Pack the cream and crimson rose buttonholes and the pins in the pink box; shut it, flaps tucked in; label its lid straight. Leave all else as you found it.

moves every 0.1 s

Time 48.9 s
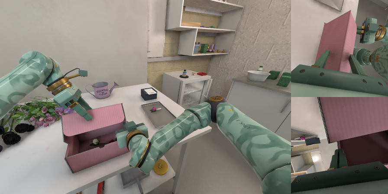C527 R475586347460526588409501458002e561555329 L442568339546589507540486410062e405548270 E476527

hold
hold
R499498498500499501500 L498509503501499502494
R499497498 L497513506502498502490
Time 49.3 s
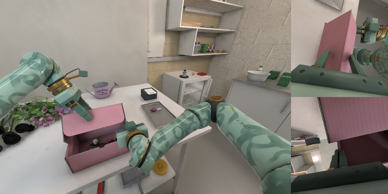C527 R475586347460527588409501459002e561555329 L442568339546589507541487410062e406549270 E476527

R499497498500498502500 L498511505
R500497498501498502511
hold
hold
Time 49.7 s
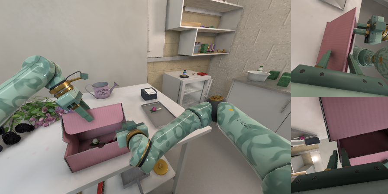C527 R475585347459526587409500458013e561554329 L441571341545589509542488410053e406550270 E476527

hold
R500500499
R503498493 L500503499501499501500
R507496485 L500504498502499502500
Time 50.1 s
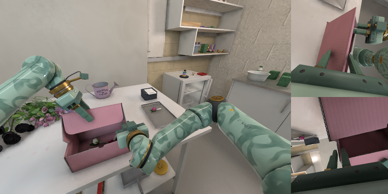C527 R476585345458526587410499457013e562555329 L441571340544589510542489410053e405550270 E476527

R511496479502500501500e501508499 L501505497504499503500
R512497478502501501500e499510499 L502507495507500504500
R513494490497504499500 L503511491511500506500
R514491504492507497500 L505515488515499507500e481531483
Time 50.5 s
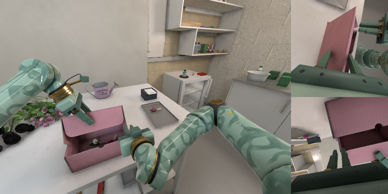C527 R481583338460526588409499459013e563558329 L442573338539590519542501409053e400556266 E476527

R517489513488508495500 L505519487519499509500e482538480
R519488519486508494500 L505521487520500510500
R520487531486506494500 L505522488519500509500
R521489544487503494503 L504521490518500508500
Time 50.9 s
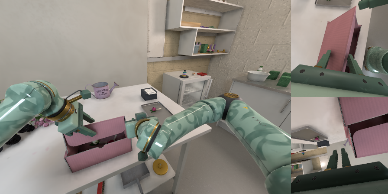C527 R489578347473546585405500469013e571550328 L444581333526585546540533415053e394571258 E476527

R524494551492498491500 L503517493515500507500
R528499553498493486504 L503513495509500504511
R531506553505489479500 L503510495495500497500
R533511554510485475504 L503507494480500491532
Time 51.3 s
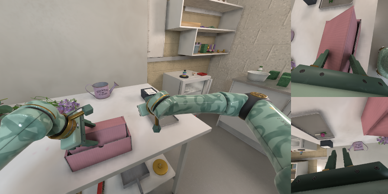C527 R500578370477555580409518462021e585549323 L446586331523581555538544419065e393578253 E476527

R534514554511484473500e523502489 L504503492475500489500
R535515554512484472505e517500491 L506499488477500489508
R534514552512484472500e513501493 L506504487484500492500
R534514553513483471504e509502495 L504509490491500496500
